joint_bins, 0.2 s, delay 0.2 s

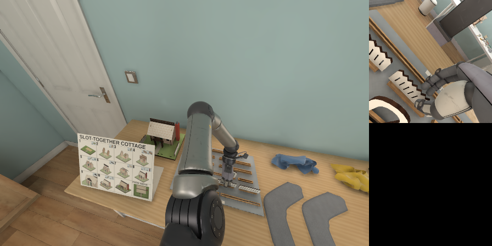R joints -36 111 91 97 -148 60 -40, -60 -431 55, 0 1 -100, 0 100 1, 15, tips 13 25 104, 20 53 105, 5 53 105, -8 34 56. Torso joints 828. Base. Head -75 40. Camera 72 -85 711, 20 -74 -64, -96 -27 0

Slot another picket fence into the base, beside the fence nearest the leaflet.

128 128 128 128 128 128 128 9 129 130 128 128 126 128 128 126 128 128 128 128 128 128 128 128 128 128
